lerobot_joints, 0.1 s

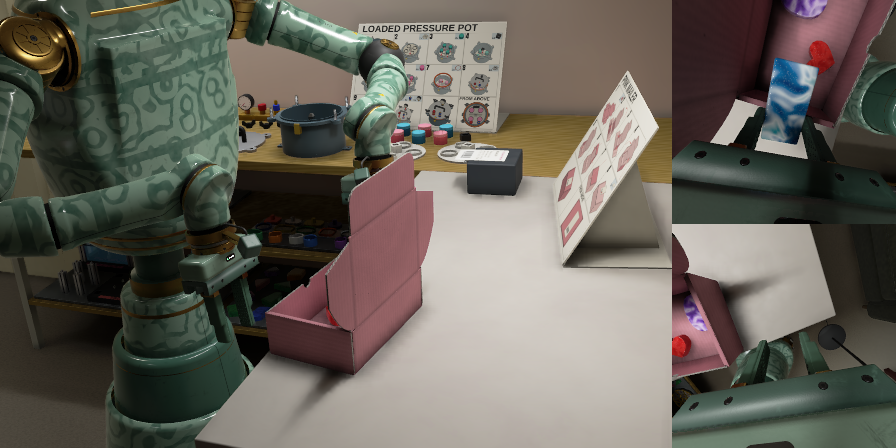R joints 44 51 -58 116 86 -108 88, 413 -244 899, 14 -1 -99, 3 -100 1, 42. L joints 65 34 -84 103 88 -90 12, 442 110 886, 10 -13 -99, -99 -11 -9, 51. Torso joints 382. Base. Camera 1154 -1006 1480, -54 75 -38, 83 55 -8
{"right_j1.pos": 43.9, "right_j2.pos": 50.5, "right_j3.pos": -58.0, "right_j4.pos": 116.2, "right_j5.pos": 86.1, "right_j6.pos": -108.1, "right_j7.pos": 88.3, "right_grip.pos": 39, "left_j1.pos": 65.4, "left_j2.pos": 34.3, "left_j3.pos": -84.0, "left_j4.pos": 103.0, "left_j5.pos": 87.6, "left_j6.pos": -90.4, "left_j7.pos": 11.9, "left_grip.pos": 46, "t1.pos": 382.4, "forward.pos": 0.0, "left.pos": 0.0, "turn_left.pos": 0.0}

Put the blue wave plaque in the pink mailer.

{"right_j1.pos": 43.9, "right_j2.pos": 50.5, "right_j3.pos": -58.0, "right_j4.pos": 116.3, "right_j5.pos": 86.0, "right_j6.pos": -108.1, "right_j7.pos": 88.3, "right_grip.pos": 39, "left_j1.pos": 66.3, "left_j2.pos": 27.2, "left_j3.pos": -84.1, "left_j4.pos": 97.2, "left_j5.pos": 87.3, "left_j6.pos": -90.6, "left_j7.pos": 9.7, "left_grip.pos": 37, "t1.pos": 382.4, "forward.pos": 0.0, "left.pos": 0.0, "turn_left.pos": 0.0}
